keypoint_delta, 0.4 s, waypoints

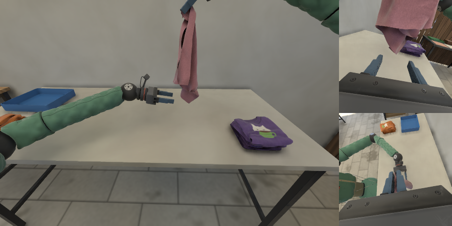R 55 -56 620, -70 71 -4, -9 -3 100, 8. L 8 304 630, 98 18 5, 6 0 -100, 69. Base. Camera 443, 0 53 85, 100 0 0

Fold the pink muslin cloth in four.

R502499501504503504497496493 L500500500 B500500501
